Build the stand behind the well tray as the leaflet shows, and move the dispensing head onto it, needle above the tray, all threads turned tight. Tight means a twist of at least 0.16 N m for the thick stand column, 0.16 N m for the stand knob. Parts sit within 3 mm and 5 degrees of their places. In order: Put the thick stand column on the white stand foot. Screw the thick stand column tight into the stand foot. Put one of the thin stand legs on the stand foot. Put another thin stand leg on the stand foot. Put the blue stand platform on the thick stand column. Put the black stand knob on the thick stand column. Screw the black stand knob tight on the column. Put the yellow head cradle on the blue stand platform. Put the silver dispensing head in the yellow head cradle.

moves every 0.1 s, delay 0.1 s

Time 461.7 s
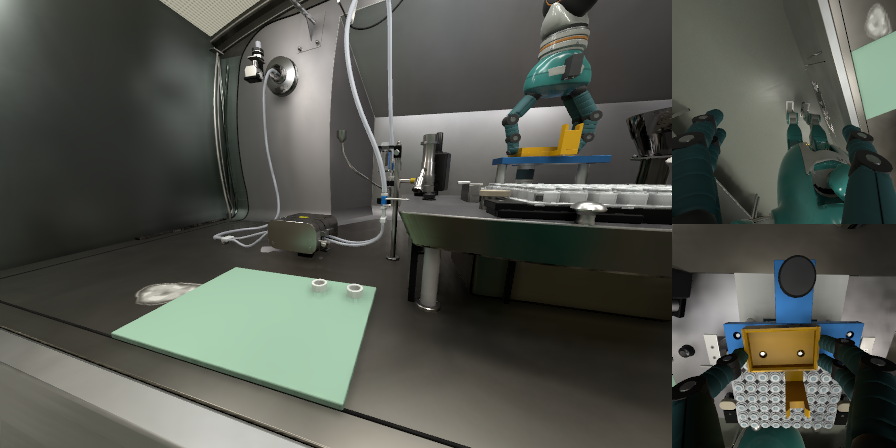C513 R599489360500600503597501477076t500450645i512544647m488543647e615430285 L419463244499600501571500571126t500575645i512426647m488426647e404440178 E455512

R500484499t500498500i500504500m500505500
R499473500500501500500t500495500i500508500m500509500
R496476503500511499500t500488500i500514500m500514500
R493485506501521499500t500491501
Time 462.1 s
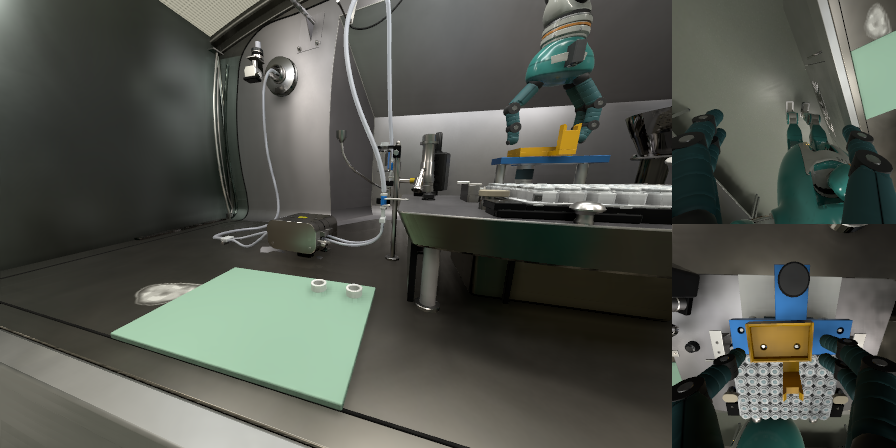C513 R599481360500600503597501475087t500446645i512550647m488550647e614428285 L419463244499600501571500571126t500575645i512426647m488426647e403440178 E455512

R490491509501528499500
R490493510502531498500
R489495510502532498500
R487496511502533499500e489499512
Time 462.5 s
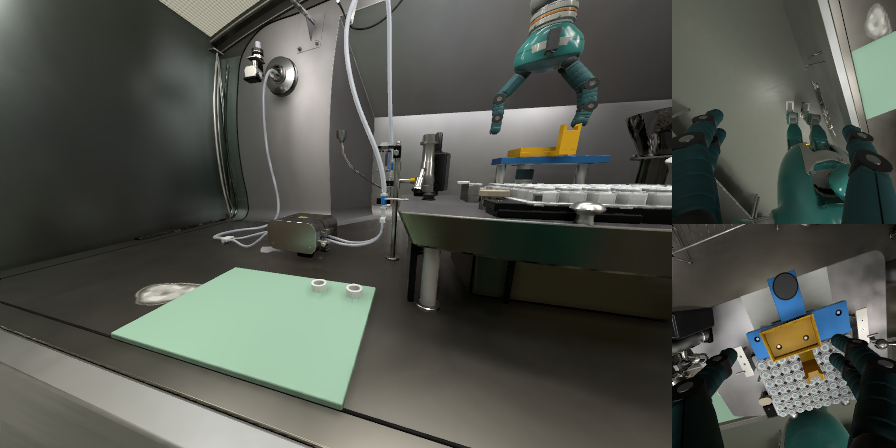C513 R595477363504600504578499438104t500438646i512560647m488559647e608426289 L419463244499600501571500571126t500575645i512426647m488426647e403440178 E455512

R488499511501533499500e492504515
R490501511501532498500e491504515
R491501511501532497500
R490502510500533498500
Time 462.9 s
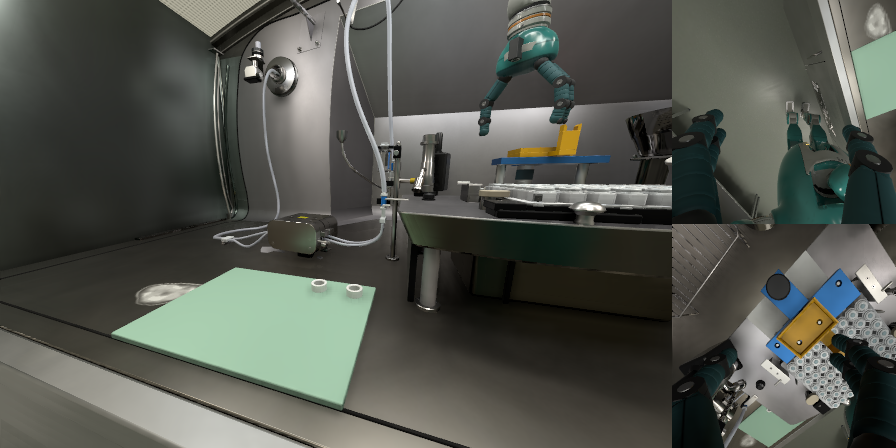C513 R590477368508600503540499408104t500438646i512560647m488560647e604427295 L419463244499600501571500571126t500575645i512426647m488426647e403440178 E455512

R490503510500532498500
R490504511501532498500
R490504511501532498500
R489503511500532498500
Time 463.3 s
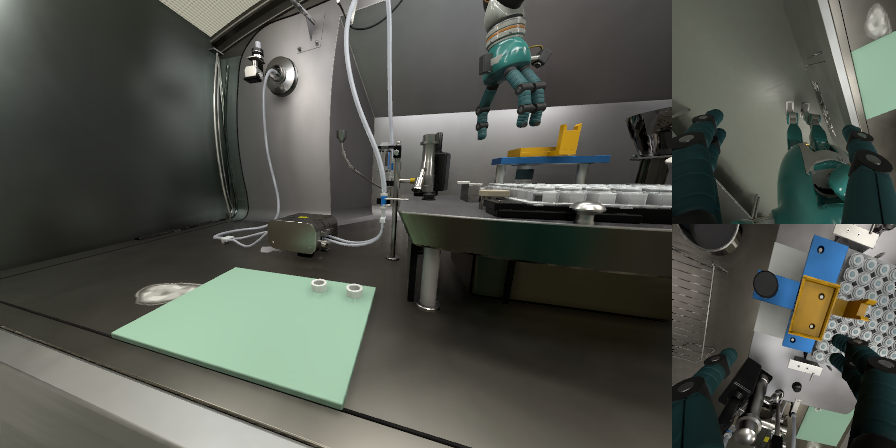C513 R586478372511599498492499400104t500438646i512560647m488560647e596428302 L419463244499600501571500571126t500575645i512426647m488426647e403440179 E455512

R489504511500532498500
R490504511501530498500
R492503510501524498500
R495502507500517499500
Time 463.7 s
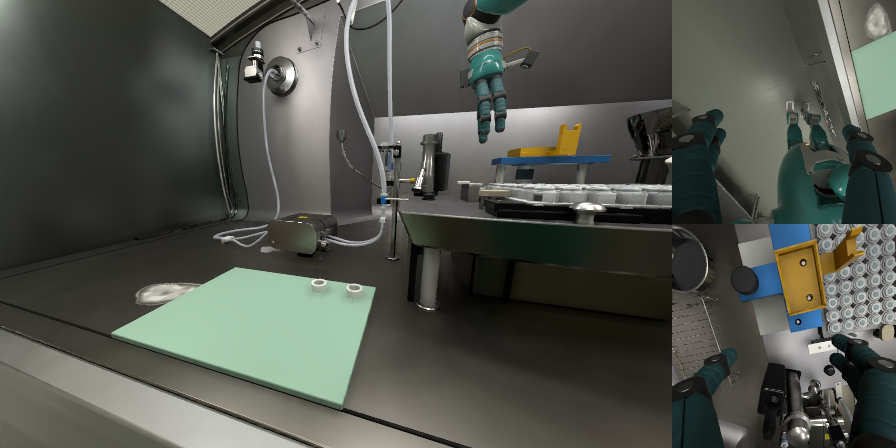C513 R582480377512599492448500414104t500438646i512560647m488560647e585430308 L419463244499600501571500571126t500575645i512426647m488426647e403440178 E455512

R498501503500509499500
hold
R500500500
hold
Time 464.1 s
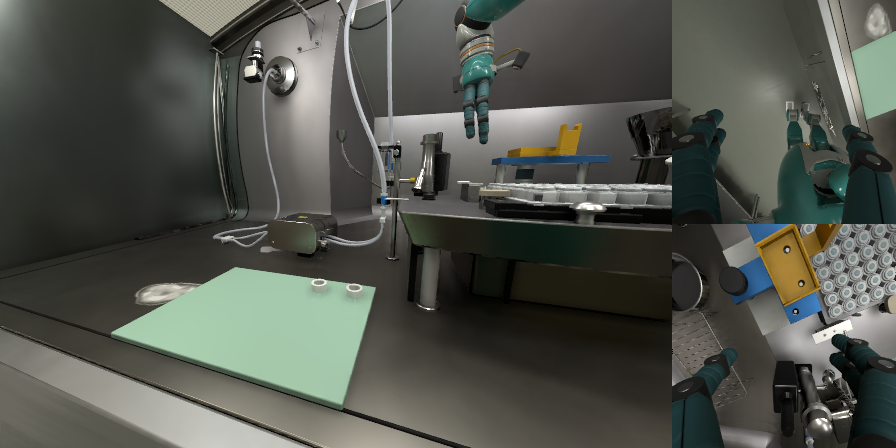C513 R581480378512599491439500421104t500438646i512560647m488560647e583430310 L419463244499600501571500571126t500575645i512426647m488426647e403440179 E455512

B501501500
B508505500
B520511500
R496500501500501500500 B528515500
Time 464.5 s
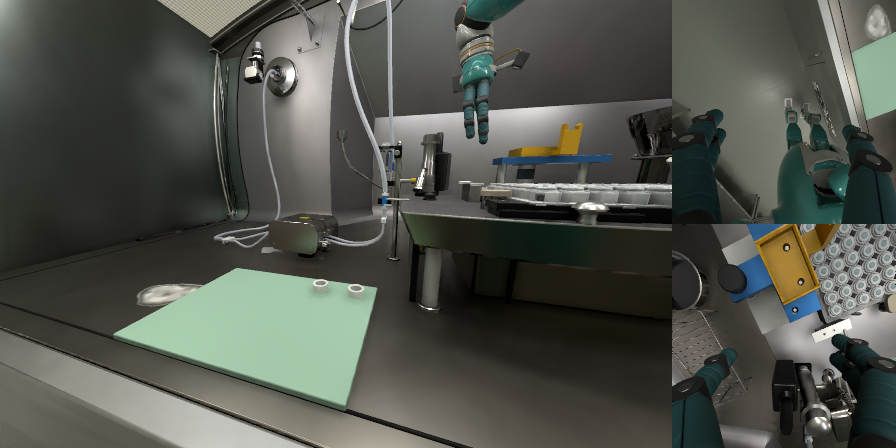C513 R581481378511599491439500421104t500438646i512560647m488560647e583430310 L419463244499600501571500571126t500575645i512426647m488426647e403441178 E455512

B527515500
B516509500
hold
hold
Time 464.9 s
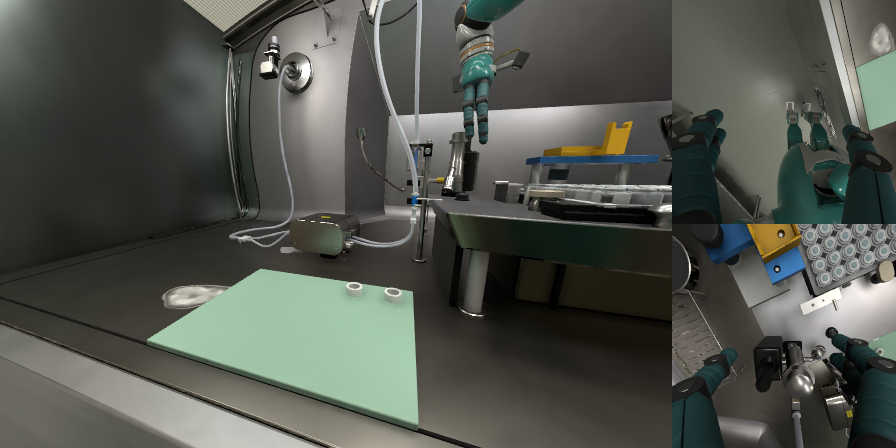C513 R580480378512599491438500421104t500438646i512560647m488560647e585430309 L419464244500600501571500571126t500575645i512426647m488426647e405440178 E455512

hold
hold
hold
hold
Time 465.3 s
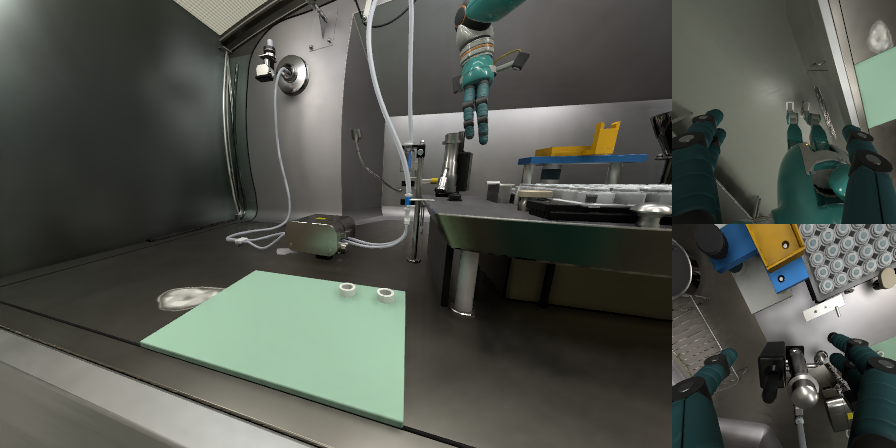C513 R581481378511599491438500421104t500438646i512560647m488560647e584430310 L419464244499600501571500571126t500575645i512426647m488426647e404440178 E455512

hold
hold
R500501500
Rt500503500i500498500m500498500
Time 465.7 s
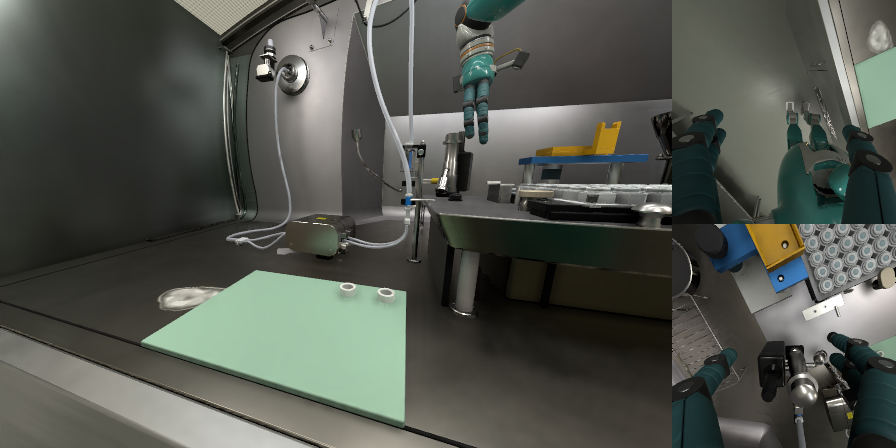C513 R581481378511599491438500421104t500438646i512560647m488560647e583430310 L419463244499600501571500571126t500575645i512426647m488426647e403440179 E455512

R496506503t500505500i500497500m500497500 L500500500
R493515505500501500500t500502500i500499500m500498500
R490521507t500504501i500497501m500496501
R488522509t500499500i500499500m500500501
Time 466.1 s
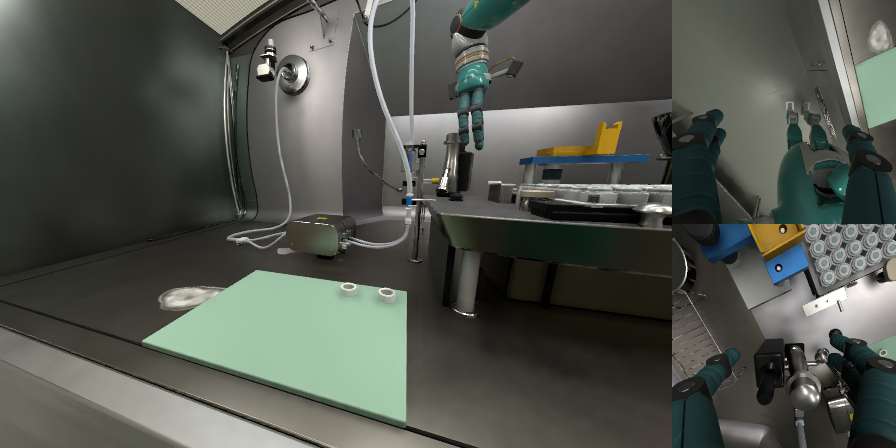C513 R578486380511599491437500422098t500442646i512558647m488557647e581432311 L419463244499600501571500571126t500575645i512426647m488426647e403440179 E455512

R488517509t500503500i500497500m500497500e496511509
R489511509501501501500t500499499i500501499m500501499
R489506509
R489504509
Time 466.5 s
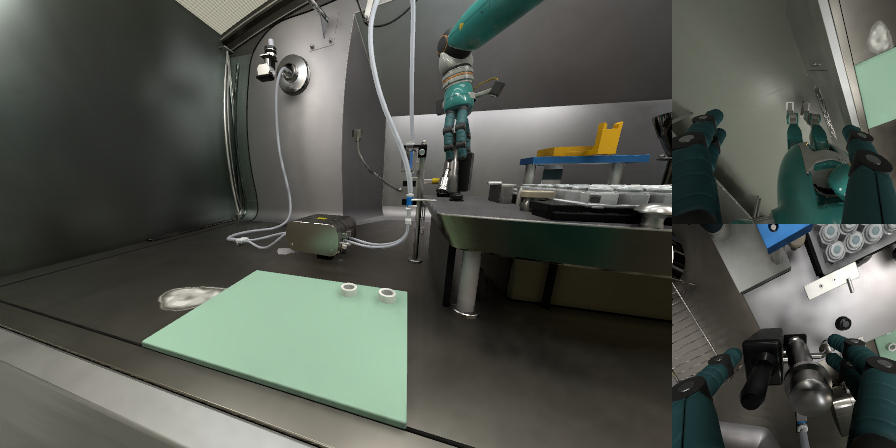C513 R574491383511599491437500423096t500443646i512556647m488556647e580436314 L419463244499600501571500571126t500575645i512426647m488426647e404440178 E455512

R492502506
Rm500501500
hold
hold
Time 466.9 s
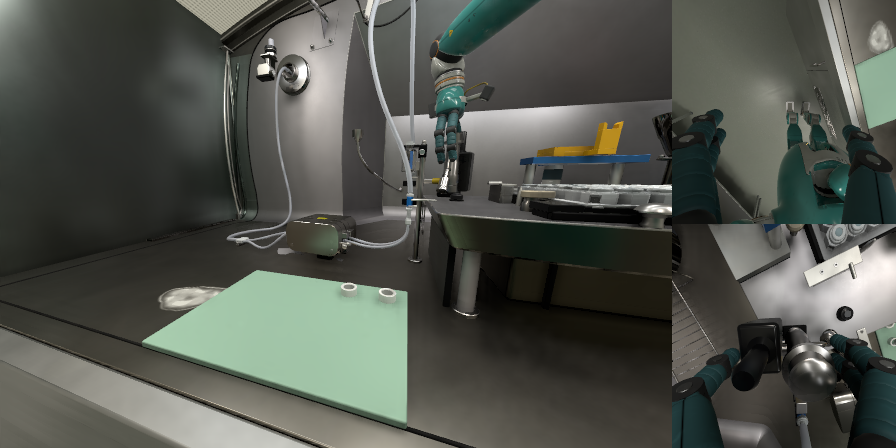C513 R571492385511599491437500423098t500442645i512558646m488557646e575438316 L419463244499600501571500571126t500575645i512426647m488426647e404440178 E455512

R500500500
hold
hold
hold
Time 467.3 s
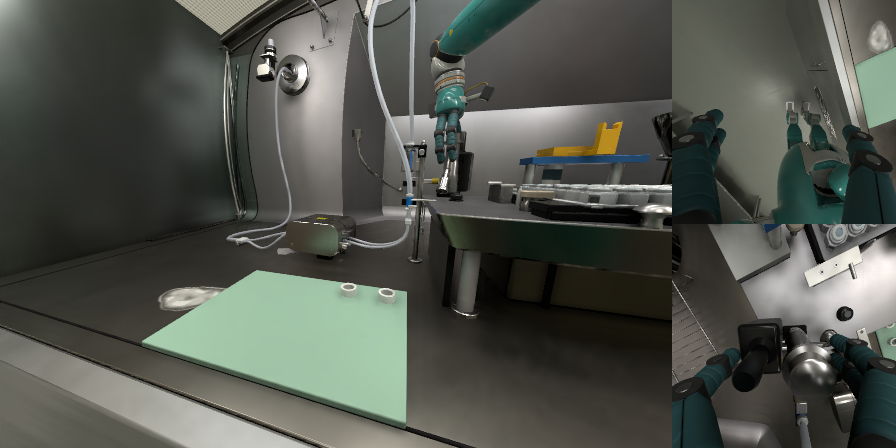C513 R571492385510599491437500423098t500442645i512558646m488557646e575438316 L419463244499600501571500571126t500575645i512426647m488426647e404440178 E455512

R501500501t500503500i500497500m500497500
R501500501500500499500t500511500i500488500m500488500
R500500501t500512500i500487500m500487500
R500499502i500487500m500487500
Rt500505500i500487500m500488500
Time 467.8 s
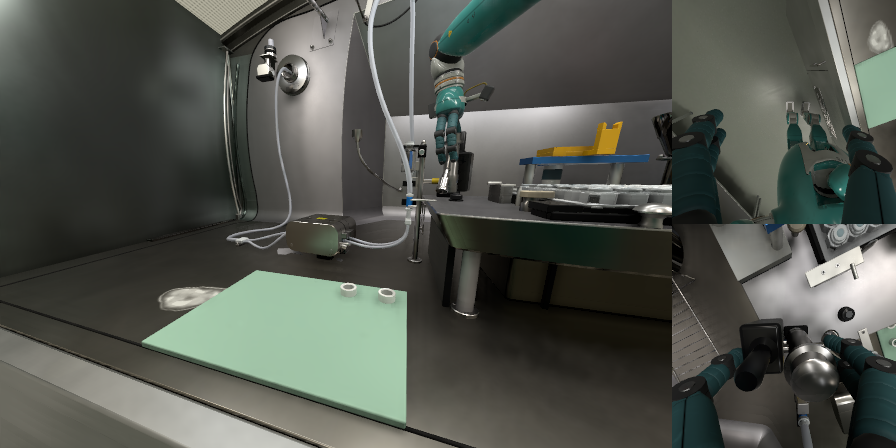C513 R571492386511599491436501423078t500452645i512547646m488547646e574439317 L419463244499600501571500571126t500575645i512426647m488426647e404440178 E455512

R500500501t500494500i500498500m500499500
R500500501t500504501i500494500m500494500
Rt500518499i500486499m500486499
Rt500529496i500478497m500479497
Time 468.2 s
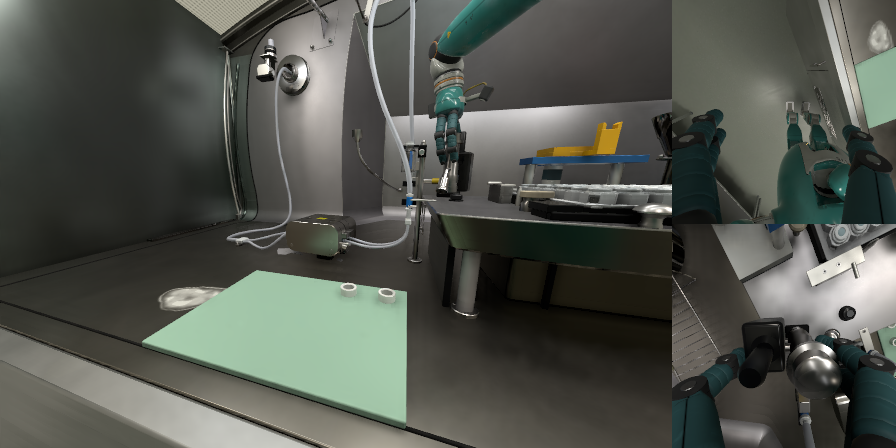C513 R571492386511599491437500423070t500453646i512541646m488540646e574439318 L419463244499600501571500571126t500575645i512426647m488426647e404440179 E455512

Rt500525496
Rt500532493i500471494m500474494
R500498500
R501489500
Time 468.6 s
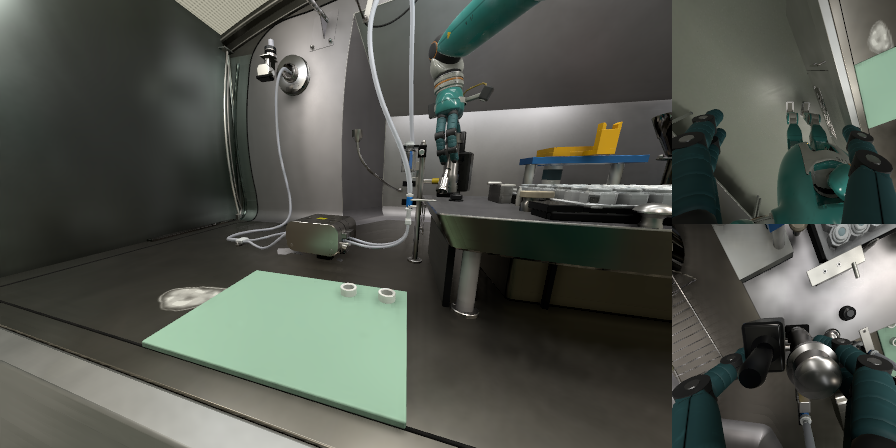C513 R571492386511599491437500423065t500456646i512539647m488537646e574439318 L419463244499600501571500571126t500575645i512426647m488426647e403440178 E455512

R502477501500498501500
R504463500503491504500
R507453498505484507500
R512455493504478508500
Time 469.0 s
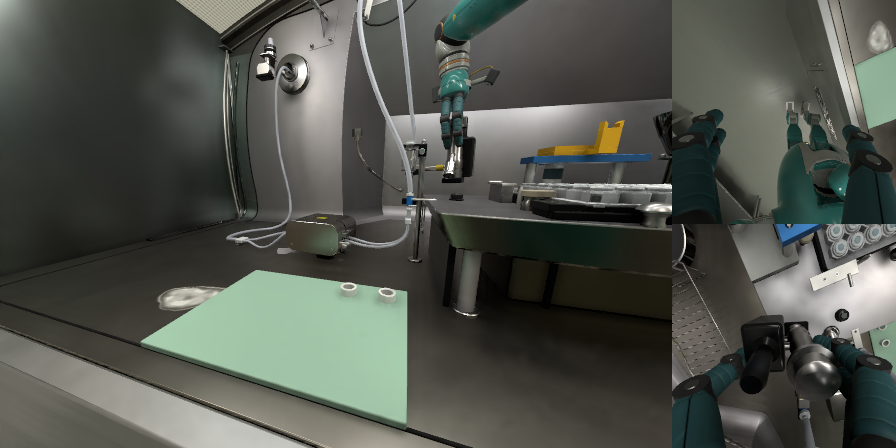C513 R574479387506600496447500415065t500455646i512539647m488536647e574438316 L419463244499600501571500571126t500575645i512426647m488426647e404440178 E455512

R514464489503475506500
R513474488501474504500
R510480487500473501500
R510485486500472500500
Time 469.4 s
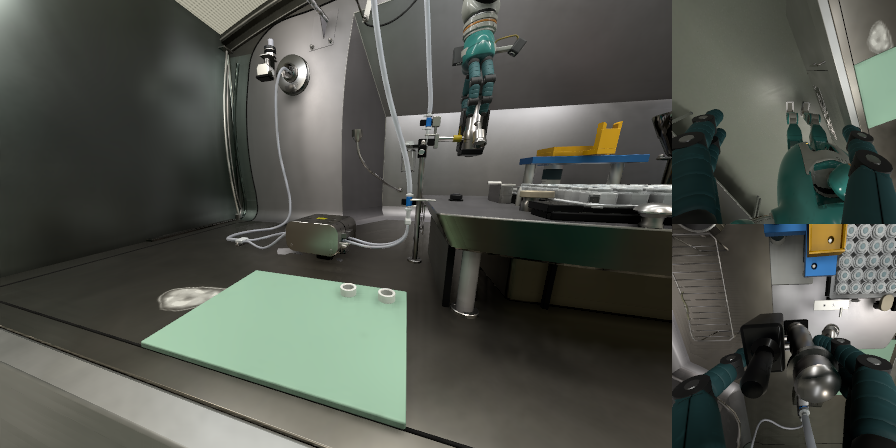C513 R579467382501600500483500401065t500455646i512539647m488536647e582433312 L419463244499600501571500571126t500575645i512426647m488426647e403440178 E455512

R510485484500472500500 L499500499
R512486483499473500500
R513487483499473501500
R513490484499472501500
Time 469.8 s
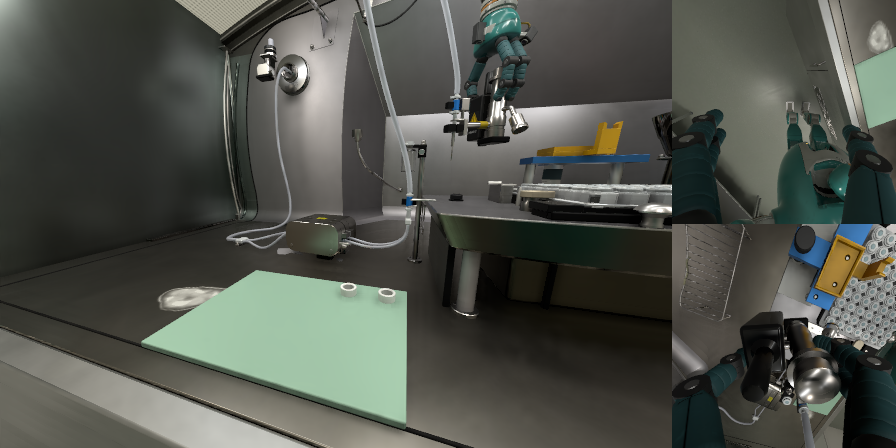C513 R584462376501600500524500403065t500455646i512539647m488536647e591430306 L419463244499600501571500571126t500575645i512426647m488426647e403440178 E455512

R513492484499472500500
R513494483499472500500
R514495484500472501500e521500486
R515496484500473501500e518497484
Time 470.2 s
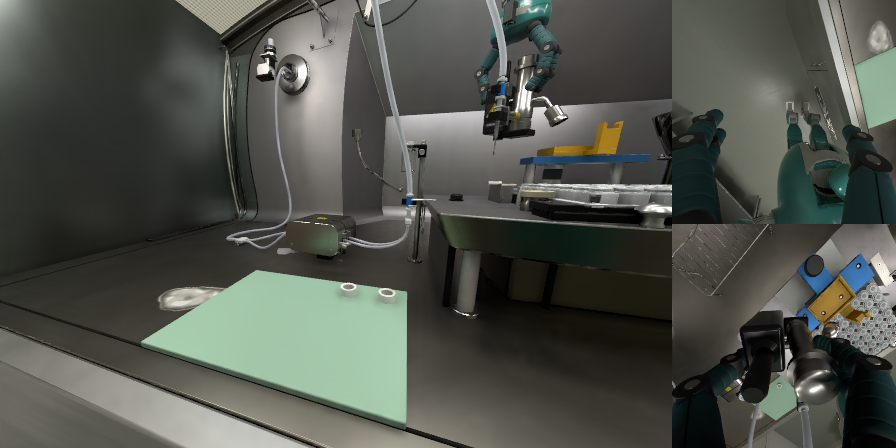C513 R590461370502600501562500422065t500455646i512539647m488536647e601431301 L419463244499600501571500571126t500575645i512426647m488426647e403440178 E455512

R515497484499473501500e514497483
R515499484499472501500e513496484
R515499486499472501500e512499485
R513498488500475501500
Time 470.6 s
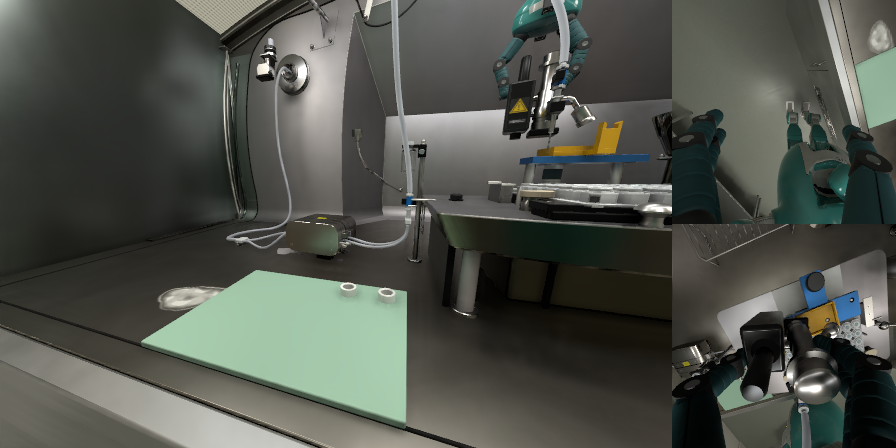C513 R597461364501600501588500453065t500455646i512539647m488536647e608430294 L419463244499600501571500571126t500575645i512426647m488426647e404440178 E455512

R512500489499479500500
R513499490500487500500
R515499490500494500500
R517499491
